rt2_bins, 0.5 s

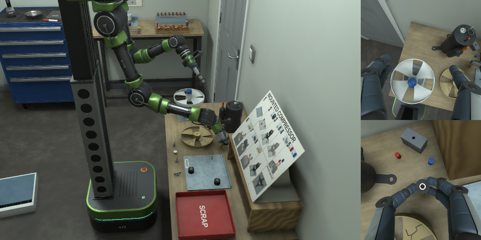R 628 -308 877, 49 -9 -87, -18 -98 1, 18, tips 0 -16 144, 12 20 146, -12 19 146. L 519 14 1100, 52 8 -85, 16 -99 0, 120, tips 0 69 146, 12 -68 147, -12 -68 147. Base. Camera 271 -1675 2017, 7 81 -59, 100 -8 1

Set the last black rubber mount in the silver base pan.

0 58 81 151 120 135 123 250 128 135 124 128 123 125 128 123 125 128 128 128 128 128 128 13 128 128 128 128 128 128 128 128 128 128 128 128
